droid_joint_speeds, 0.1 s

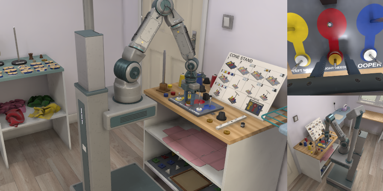R joints -9 31 -29 132 37 25 -50, 412 -103 795, -1 0 -100, -1 -100 0, 46. Torso joints 466. Base. Camera -706 -1329 1524, 50 77 -39, 84 -54 1

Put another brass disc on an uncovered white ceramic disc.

[-0.16, -0.25, -0.40, -0.12, -0.39, 0.41, 0.31, 0.58, -0.001, 0.000, 0.000, 0.00]
